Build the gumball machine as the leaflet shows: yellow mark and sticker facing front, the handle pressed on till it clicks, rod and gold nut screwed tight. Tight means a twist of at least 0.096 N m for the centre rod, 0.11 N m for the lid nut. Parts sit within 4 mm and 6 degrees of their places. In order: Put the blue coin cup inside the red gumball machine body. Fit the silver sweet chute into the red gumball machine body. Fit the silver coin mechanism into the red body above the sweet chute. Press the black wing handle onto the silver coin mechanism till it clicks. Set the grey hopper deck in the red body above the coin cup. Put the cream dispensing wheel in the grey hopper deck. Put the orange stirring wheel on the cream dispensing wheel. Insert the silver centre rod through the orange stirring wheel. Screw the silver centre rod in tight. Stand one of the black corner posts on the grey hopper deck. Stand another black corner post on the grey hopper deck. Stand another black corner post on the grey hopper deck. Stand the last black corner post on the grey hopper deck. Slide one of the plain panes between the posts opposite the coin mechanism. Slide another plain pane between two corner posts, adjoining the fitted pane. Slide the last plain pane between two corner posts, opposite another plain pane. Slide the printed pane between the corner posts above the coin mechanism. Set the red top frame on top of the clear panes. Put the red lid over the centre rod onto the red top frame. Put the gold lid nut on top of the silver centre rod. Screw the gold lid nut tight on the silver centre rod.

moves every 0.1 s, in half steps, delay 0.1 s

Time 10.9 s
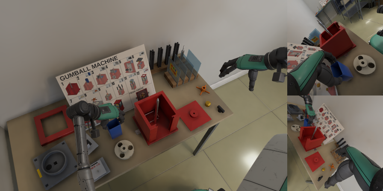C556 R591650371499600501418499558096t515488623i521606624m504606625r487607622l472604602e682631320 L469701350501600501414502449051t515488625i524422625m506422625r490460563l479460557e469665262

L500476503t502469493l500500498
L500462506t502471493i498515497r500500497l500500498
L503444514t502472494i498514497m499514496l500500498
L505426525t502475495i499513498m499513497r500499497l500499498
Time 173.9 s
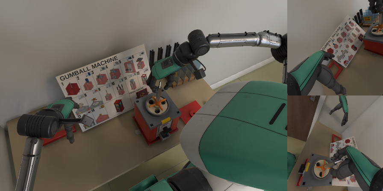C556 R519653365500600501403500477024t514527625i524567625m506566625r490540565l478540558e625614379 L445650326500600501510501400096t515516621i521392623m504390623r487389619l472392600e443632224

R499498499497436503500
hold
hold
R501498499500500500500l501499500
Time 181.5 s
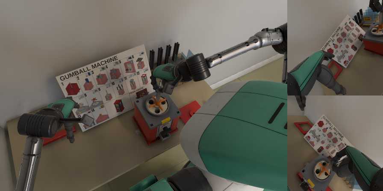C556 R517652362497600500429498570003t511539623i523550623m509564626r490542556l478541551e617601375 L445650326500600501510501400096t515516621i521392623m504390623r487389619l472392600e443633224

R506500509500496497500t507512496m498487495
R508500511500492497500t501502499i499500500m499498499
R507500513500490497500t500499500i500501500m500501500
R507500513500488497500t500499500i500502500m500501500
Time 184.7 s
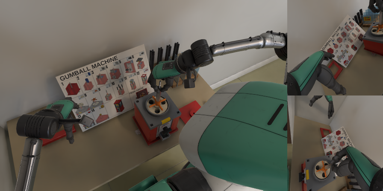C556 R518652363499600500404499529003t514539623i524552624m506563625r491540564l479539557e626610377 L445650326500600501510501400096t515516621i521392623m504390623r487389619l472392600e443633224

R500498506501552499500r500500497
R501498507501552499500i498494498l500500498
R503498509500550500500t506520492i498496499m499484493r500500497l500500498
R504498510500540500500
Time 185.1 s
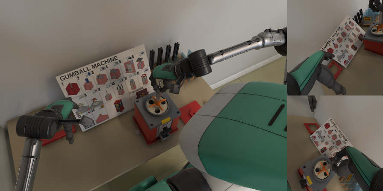C556 R518652362498600501420498561002t511540623i523549623m506565626r491540561l479539555e621603375 L444650326500600501510501400096t515516621i521392623m504390623r487389619l472392600e443633224

R503500503500492500500t508520492i499497499r499500497l500501498
hold
Rt510521491i500498499m499483492r500501498l500501498
hold
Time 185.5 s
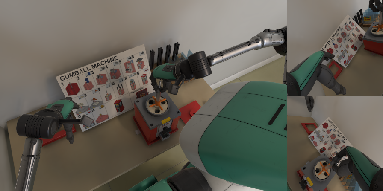C556 R518652362498600501421498561002t511540623i523549624m506565626r490540558l479540552e620603376 L445650326500600501510501400096t515516621i521392623m504390623r487389619l472392600e443633224

hold
R504500510499498499500t507515494i499498499m500487494l500501500
R507500516500494497500t503505499i500499500m500495499l500501500
R506500514500490497500t500499500i500501500m500501500l500500501
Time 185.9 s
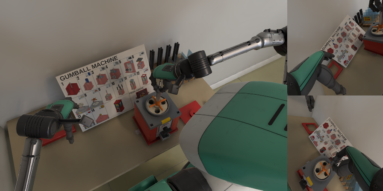C556 R518652362498600501420498559003t512539623i523549624m507565626r491540557l479541551e620603376 L445650326500600501510501400096t515516621i521392623m504390623r487389619l472392600e443633224

R506500514499488499500t499499500i500501500m499501500l500499500
R504500513499482499500t499499500i500502500m499502500
R504500513500472500500t500498500i500503500m500502500e520512500
R504500513500456500500t500493500i500509501m500505500r500500502l500500501
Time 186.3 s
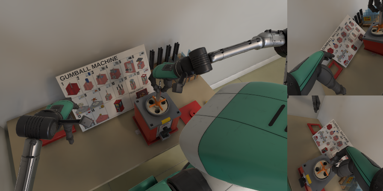C556 R518652363499600501413499549007t511537624i524551624m506567626r491540557l478540552e622605376 L445650325500600501510501400096t515516621i521392623m504390623r487389619l472392600e443633224

R503500511500440500500t502490500i501514501m500505499
R501500513500420500500t503492500i499516501m500502499r499501505l501499505
R498500513500404500500t503496501i499518502m500498500r499500504l501499504e500566523
R496500510499392501500i499517502m500496500e474560525
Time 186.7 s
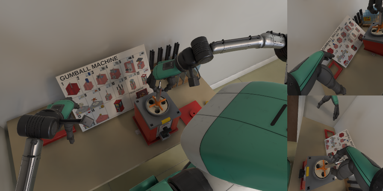C556 R519652364499600501400499504024t513528624i524563624m506571625r490541561l479540555e626611377 L445650326500600501510501400096t515516621i521392623m504390623r487389619l472392600e443632224

R497500503497390500500i500505501m500496500r500500502l500500502e455552525
R499496499499422501500t501500500i501496500r500500502
R500498497499464501500i501493500r500500502l500500502
Rr500500502l500500502
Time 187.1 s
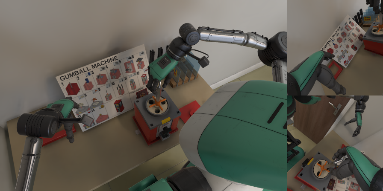C556 R518653365499600501417500444026t515528624i524570625m506567625r490541564l478539557e619622382 L445650326500600501510501400096t515516621i521392623m504390623r487389619l472392600e443633224

Rr500500502
Rt500501500i500499500m500498500
R497498497499502501500t500504500i500495500m500495500
R497498494499506501500m500495500
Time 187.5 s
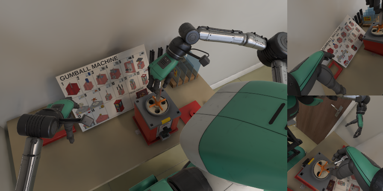C556 R518653365499600501418499443023t515528624i524566625m506566625r490540566l478539559e619622382 L445650326500600501510501400096t515516621i521392623m504390623r487389619l472392600e443633224

R499498496499512501500t500504500i500495500m500495500
R500498497499516501500t500504500i500495500m500495500
R500500500500528500500t500504500i500495500m500497500
R501500499499542499500t500504500i500495500m500500499e524480490
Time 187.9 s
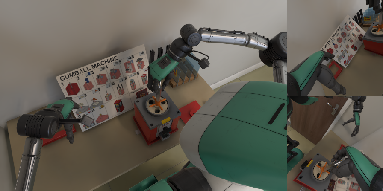C556 R518652364498600500413498451013t515533624i524560625m506560626r490540566l478539559e620622382 L445650326500600501510501400096t515516621i521392623m504390623r487389619l472392600e443633224

R501500499499562499500t500499500i500495500
R501500499500580500500i500495500m500500499
R501500499501578501500i499494500
R503498500501566501500t501509498i498496499m500496499e509464486
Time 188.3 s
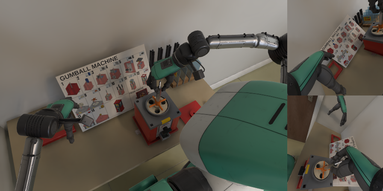C556 R518652364498600500400498497012t515532625i525555626m506562625r490540566l478539559e625617380 L445650326500600501510501400096t515516621i521392623m504390623r487389619l472392600e443632224

R501500501500556500500t502518494i498493496m500492496r500500497l501500498
R500500503500552500500t503525490i497489494m499488494
R501498504500552500500t502521491m499487494r500500497l501501497
R501498504500552500500i498492497r500500497
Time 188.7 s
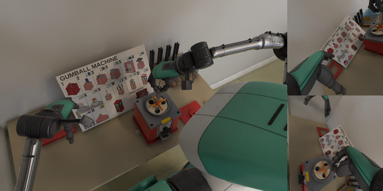C556 R518652363498600501407498536003t515538623i523551624m506562625r490540563l479539557e625610377 L445650326500600501510501400096t515516621i521392623m504390623r487389619l472392600e443633224

R501498507499552499500i498495498m499486494l501500498
R503498509499552499500t505520492m499485494r500500497l500500498e468466493
R504498507501552499500t506520492i499497498l500500498e463464491
R506498509501552499500t508520492m499484493r500501497l500500498e463466491
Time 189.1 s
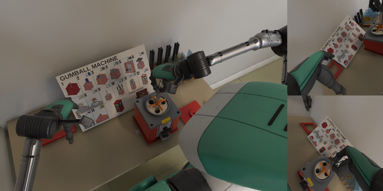C556 R517652362498600500425498566003t511538623i523549623m507564626r490540560l479540555e619605377 L444650326500600501510501400096t515516621i521392623m504390623r487389619l472392600e443633224

R507498510499538499500
R507498510499518499500t510520492i499499500m498482492r500501497l500501498
hold
R503500503500498500500
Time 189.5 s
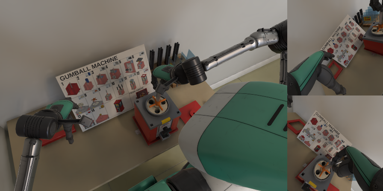C556 R517652362497600501440498580003t510539623i523548623m506564626r490541557l479541552e613600375 L444650326501600501510501400096t515516621i521392623m504390623r487389619l472392600e443633224

Rt511520492r500501499l500501499
hold
hold
hold
R507500510499498499500t507512496i500499499m500488495
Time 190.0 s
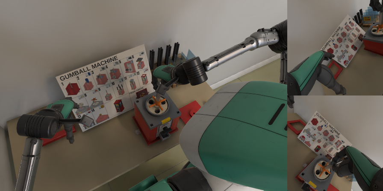C556 R517652362497600501439497579002t511539623i523549623m505564626r490542556l478542551e614600375 L445650326500600501510501400096t515516621i521392623m504390623r487389619l472392600e443633224

R510498516499494496500t501502499i500499500m500498499
R510498516499490496500t500499500i500501500m500501500
R508498514500486497500t500499500i500502500m500502500
R507500513500480500500t500498500i500503500m500502500
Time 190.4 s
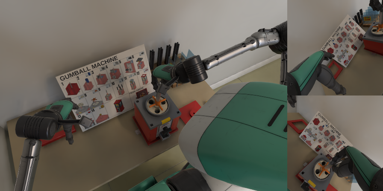C556 R517652362498600500436499576004t511538623i524549624m505565626r490542556l478542551e615601376 L444650325501600501510501400096t515516621i521392623m504390623r487389619l472392600e443633224

R507500513500474500500t500498500i500503500m500502500
R506500514500458500500t501492500i500512501m500506499r500499502l500499502
R506500514500440497500t503492501i500515501m500505499r500499504l501498503e545534506
R506498514500420500500i500518502m501502499l501498506e545540503
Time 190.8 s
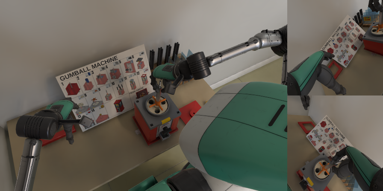C556 R518652362499600501421499561011t511535623i524552623m505569626r490542557l478542551e619605377 L445650325500600501510501400096t515516621i521392623m504390623r487389619l472392600e443633224

R503498514500408500500t503497501i500519503m501498500r500499506l500500504
R501500507499400501500t502498501i498510501m501496500l500500503
R499498501499398501500i500499500m500495500r500499505l500500502
R497498500499396501500i500495500m500497500r500500502
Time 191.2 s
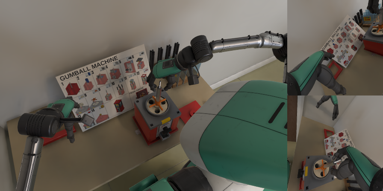C556 R519653365500600501400500504028t514528624i523572625m506570625r490540563l478540557e626614378 L445650327500600501510501400096t515516621i521392623m504390623r487389619l472392600e443633224

R497498500499402501500i501494500r500500502l500500501e457532520
R497498500499436501500l500500501
R499498499
hold
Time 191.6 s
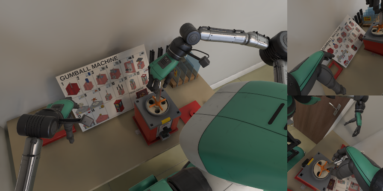C556 R518652365499600501417500444025t515527625i524567625m506567625r490540566l478540558e619621382 L445650326500600501510501400096t515516621i521392623m504390623r487389619l472392600e443633224

Rl501499501
hold
hold
R499500499499504501500t500506500i500495500m500495500
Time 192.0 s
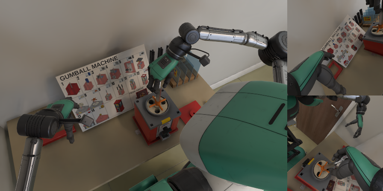C556 R518652364499600501418499443024t515527625i524566625m506567625r490540566l479539560e619621382 L445650326500600501510501400096t515516621i521392623m504390623r487389619l472392600e443633224

R497500497499508501500
R499500499500512500500t500506500i500495500m500495500
R499500499500518500500t500506500i500495500m500495500
R500500500500530500500t500505500i500495500m500497500
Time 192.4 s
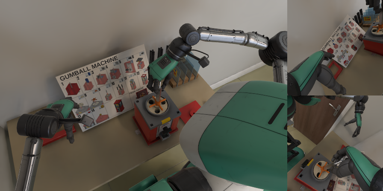C556 R518652364498600500415499447014t515533625i524562625m506562626r490540566l479539560e619621382 L445650326500600501510501400096t515516621i521392623m504390623r487389619l472392600e443633224

R501500499500544500500t500501500i500495500m500500499
R501500499500566500500t500503499i500498500m500498499
R501500499500582500500t502511496i499496498m500493497r500500499l500500499e527462482
R503500500499578501500t503521493i498492497m499489496r500500497l500500497
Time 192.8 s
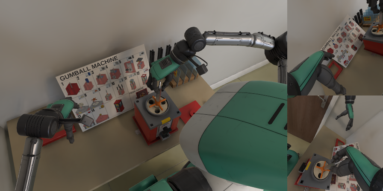C556 R518652364499600500403499477011t514534625i525558626m507562626r490540566l479539560e624618380 L445650326500600501510501400096t515516621i521392623m504390623r487389619l472392600e443633224

R501498501499564501500t505523491i497490496m499488495
R500498503500554500500t506518494i498492497m499489496r500500497l501500497
R500498503501552499500t508518494r500500497l501501497
R500498503500552500500t509521492i497491496m499487494e482466493
